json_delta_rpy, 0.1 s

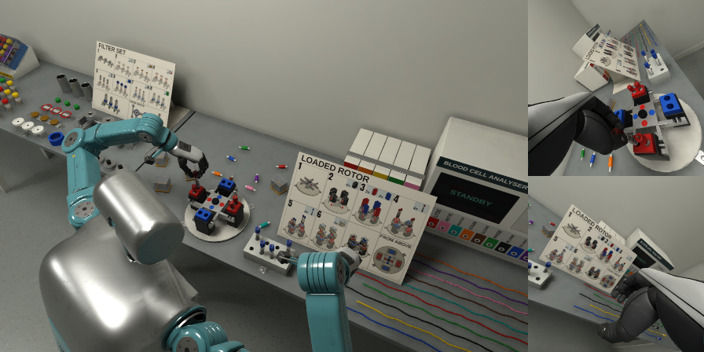R 399 -371 311, 0 0 -100, 100 0 0, 51, tips 15 14 124, 21 79 125, 4 80 125. L 447 224 169, 2 -1 -100, -75 67 -2, 7, tips 15 -36 124, 21 -58 125, 4 -59 125. Base. Camera 2 -539 1092, 48 48 -74, 70 -71 0

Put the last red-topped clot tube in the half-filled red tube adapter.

{"left": {"position": {"x": 0.1, "y": 0.1, "z": -12.2}, "grip": 0.00}}
